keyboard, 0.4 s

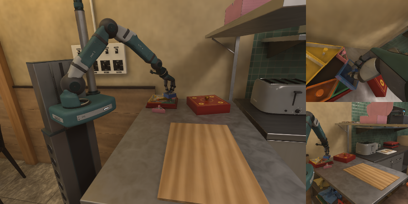R 110 308 1141, 1 100 3, 86 -2 51, 6, tips 15 34 124, 22 56 125, 4 54 126. Base. Camera 431, -1 32 95, 100 4 0

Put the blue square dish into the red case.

> d2 f7 w44 k1 q4 x6
